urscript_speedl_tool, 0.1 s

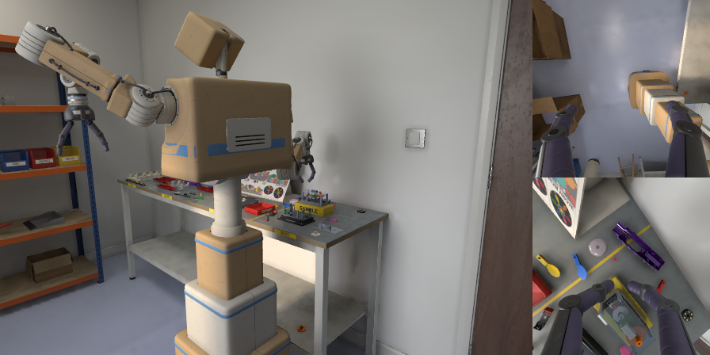R 205 358 1773, 9 97 24, 99 -12 10, 19, tips 0 -18 146, 0 17 146. L -623 122 1166, 0 100 0, 70 0 71, 126, tips 0 75 146, 0 -74 147. Base. Camera 501, 0 19 98, 100 1 0

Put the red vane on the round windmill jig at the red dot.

speedl(in_tool([-0.043, 0.237, -0.005, -0.08, -0.13, 0.71]), a=5) # right
rq_move(217) # right
set_thumb([0.000, 0.000, 0.000]) # right
set_index([0.000, 0.000, 0.000]) # right
speedl(in_tool([0.000, 0.000, 0.000, 0.00, 0.00, 0.00]), a=5) # left
rq_move(0) # left
set_thumb([0.000, 0.000, 0.000]) # left
set_index([0.000, 0.000, 0.000]) # left
set_base([0.000, 0.000, 0.00])
